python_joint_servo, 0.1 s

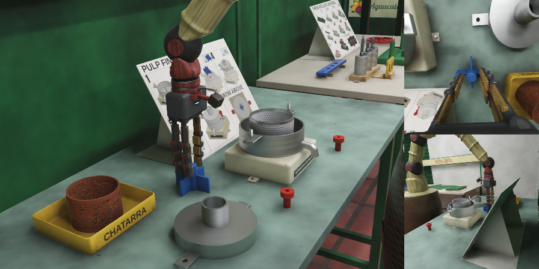R joints 5 24 33 84 0 39 12, 627 -57 68, 0 0 -100, 29 96 0, 43. Torso joints 267. Base. Camera 311 825 510, 29 -88 -37, -96 -29 -5
arm.servo_j([0.096, 0.412, 0.575, 1.467, -0.005, 0.680, 0.207])
arm.gripper.move(0.043)
torso.move(0.267)
base.move(0.000, 0.000, 0.000)

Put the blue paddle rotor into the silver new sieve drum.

arm.servo_j([0.096, 0.418, 0.581, 1.466, -0.006, 0.667, 0.207])
arm.gripper.move(0.016)
